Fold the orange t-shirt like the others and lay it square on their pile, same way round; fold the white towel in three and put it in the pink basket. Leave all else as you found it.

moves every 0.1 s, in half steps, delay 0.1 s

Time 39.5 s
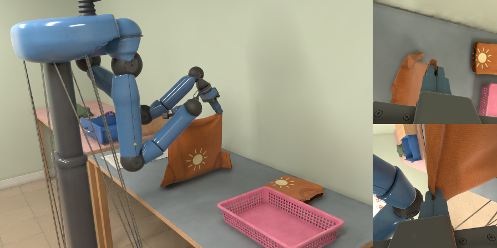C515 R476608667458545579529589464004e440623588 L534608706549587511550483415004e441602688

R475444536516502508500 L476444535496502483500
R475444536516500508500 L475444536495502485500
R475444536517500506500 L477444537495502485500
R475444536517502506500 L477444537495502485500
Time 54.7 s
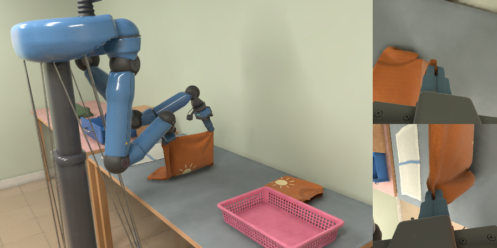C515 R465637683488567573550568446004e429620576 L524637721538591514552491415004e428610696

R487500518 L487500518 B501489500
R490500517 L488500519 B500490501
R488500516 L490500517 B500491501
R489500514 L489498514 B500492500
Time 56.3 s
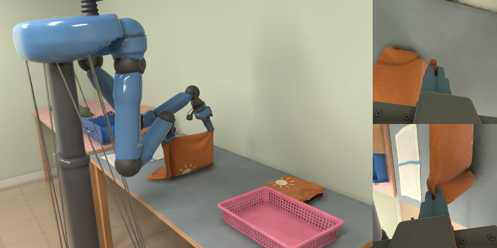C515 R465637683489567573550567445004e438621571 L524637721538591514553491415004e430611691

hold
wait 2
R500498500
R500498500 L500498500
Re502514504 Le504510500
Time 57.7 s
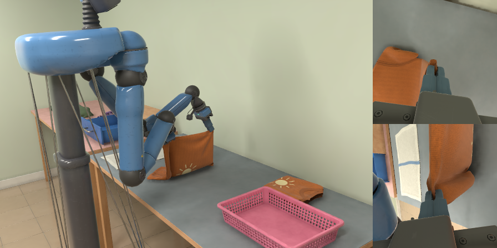C515 R465637683489567573550567445004e441636577 L524637721538591514553491415004e435622692

Re513544525 Le517528506
Re512542526 L500500500e516528505
Re513538525 Le516524505
Re510532522 Le514520504
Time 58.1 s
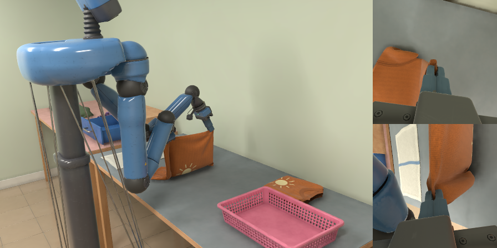C515 R465637683489567573550567445004e444645583 L524637721538591514553491415004e439628693

Re509526520 Le512516503
R498502499e508520514 Le508514502
Re504514509 L498502499
hold
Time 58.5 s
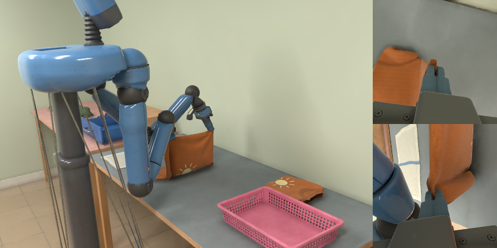C515 R465637683489567573550567445004e445649586 L524637721538591514553491415004e440631694

R500500500
hold
hold
hold
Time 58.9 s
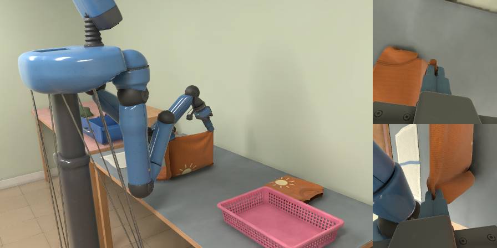C515 R465637683489567573550567445004e446650586 L524637721538591514553491415004e441631694

hold
hold
R502504497 L502504497
R505510491 L504508493
R506514487499500502500 L507514488502500501500
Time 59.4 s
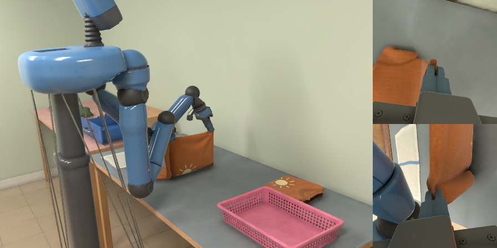C515 R466638682489567573550567445004e445650585 L524638720538591514553491415004e440631694

R508518484 L508518484
R513522480501498503500 L511522479501500503500
R515526476500498504500 L515526476501500503500
R517530473500498504500 L517530473502500504500
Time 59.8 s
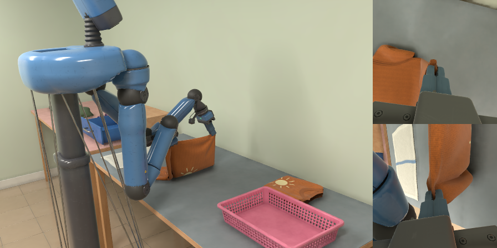C515 R468642679487567573549569446004e443650581 L527642716537592515553493415004e440632692

R516536470498498503500 L518536471
R517538468498498503500 L519536469502498501500
R520536468500498504500 L518538467503498502500
R521538466500498504500 L519538465502500504500
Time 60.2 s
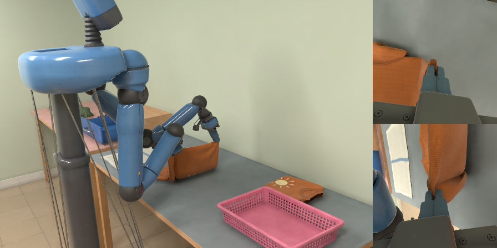C515 R472650672483567572547570446004e437649577 L531650710535592517554495416004e441632688

R520538468498498503500 L521538466501500503500
R520540468496498502500 L520538468501500503500
R520540468496500502500 L520538468502500504500
R518540467496500502500 L520538468
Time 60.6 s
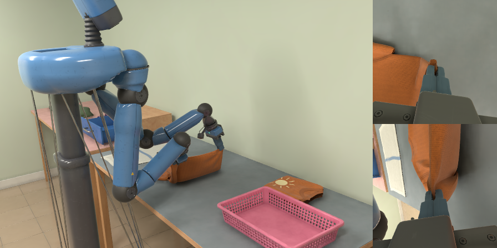C515 R477659664480567571546571446004e430648575 L536659702531593518554498416004e442632684

R518538467496498502500 L520538468501500503500
R520538468496498502500 L520536468501500503500
R520540468 L520536468501498503500
R519538465496500502500 L518538467502500504500
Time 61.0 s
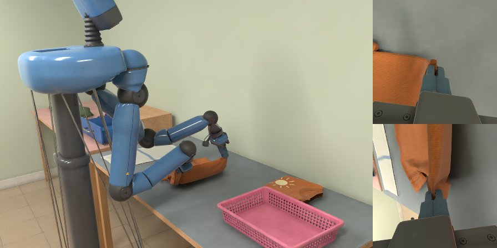C515 R481668657478568570545571445004e427647577 L540668695529594519554500416004e445630680

R519538465494500501500 L519536465
R521536466494498501500 L521536466502500501500
R521536466496498502500 L521536466502498501500
R521534466496498502500 L521532466503498502500
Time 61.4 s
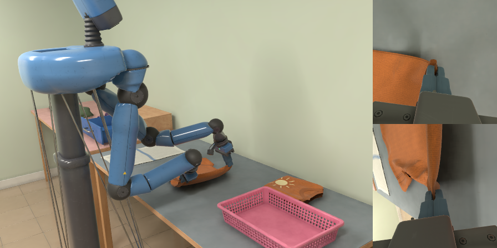C515 R485675650476570568545570444004e426647579 L544675688528594521554502416004e448627678

R520534468496498502500 L519532465
R519530469496500502500 L519528469502500501500
R515524472496500502500 L517524473
R512520477 L514520478502500501500
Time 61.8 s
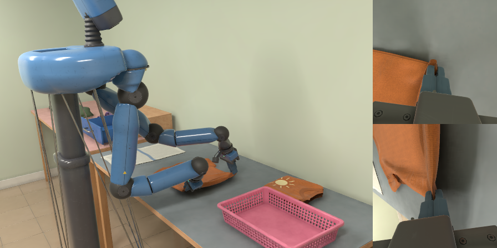C515 R489682643474570566544570443004e428648582 L548682681526594523555505417004e453622674

R512518481 L510516480
R509514485499500502500 L508512486
R506508490 L506508490
R503504495
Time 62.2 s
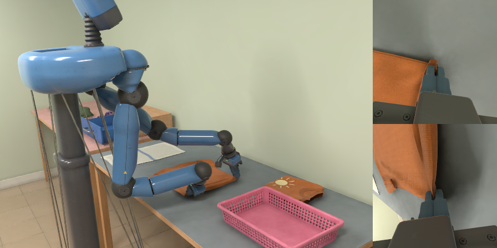C515 R492686639473570566543570443004e429648584 L551686677526594523555506417004e457618671

R499502497498500499500 L501500498
hold
hold
hold
R502496497500500500510 L502500497501500503510
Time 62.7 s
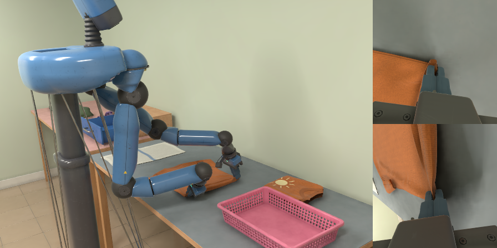C515 R492686638473571565543569443004e429648584 L551686677526594523555505417004e458617671

R506494494500500500518 L504498493501500503524
R507492493 L505496491500500500500
R504492493499500502526 L505496491500500500538
R502492492 L502498492500500500500
